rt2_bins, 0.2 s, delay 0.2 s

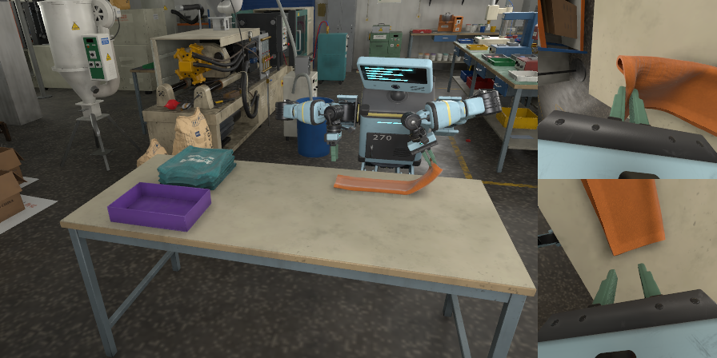R 422 -264 109, 15 7 -99, 99 -9 14, 37. L 463 154 135, 3 52 -86, 0 -86 -52, 9. Base. Camera 2094 -105 788, -87 -25 -43, -26 96 -3

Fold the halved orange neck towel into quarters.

0 128 128 128 128 128 128 169 128 122 131 146 130 128 243 128 128 128
